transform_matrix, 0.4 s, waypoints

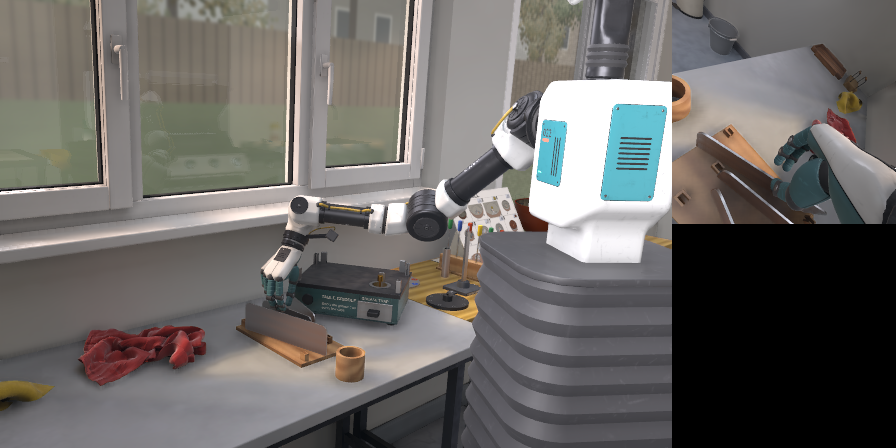R 502 -425 874, -5 -6 -100, 67 74 -8, 16, tips 15 31 124, 24 62 125, 7 62 126, -10 40 66, -21 39 59. Base. Camera 582 965 1394, -14 -97 -22, -99 13 4
matrix: -0.745 0.665 -0.051 0.502 0.667 0.743 -0.060 -0.425 -0.002 -0.078 -0.997 0.874; gripper: 0.016; thumb: 0.015 0.031 0.124; index: 0.024 0.062 0.125; middle: 0.007 0.062 0.126; ring: -0.010 0.040 0.066; little: -0.021 0.039 0.059
base: 0.000 0.000 0.000

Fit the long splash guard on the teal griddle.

matrix: -0.744 0.666 -0.054 0.506 0.668 0.742 -0.058 -0.420 0.002 -0.079 -0.997 0.840; thumb: 0.014 0.031 0.124; little: -0.021 0.040 0.059
